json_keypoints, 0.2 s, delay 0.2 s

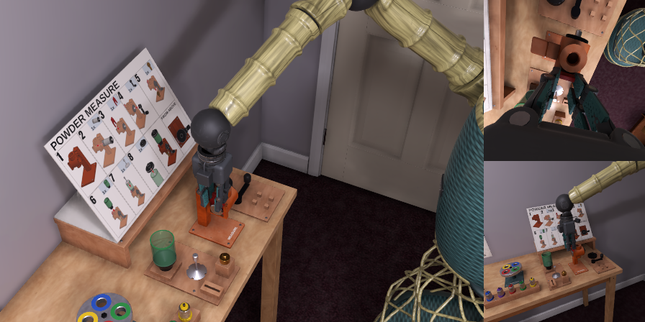R 736 198 174, 1 -3 -100, -98 20 -1, 25. Base. Camera 415 1183 1320, 18 -69 -70, -97 -25 0
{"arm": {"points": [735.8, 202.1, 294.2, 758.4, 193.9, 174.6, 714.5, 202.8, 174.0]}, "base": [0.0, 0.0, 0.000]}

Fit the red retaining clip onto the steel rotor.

{"arm": {"points": [735.8, 202.1, 291.2, 754.7, 194.6, 171.5, 718.4, 202.1, 171.0]}, "base": [-0.2, 0.0, 0.000]}
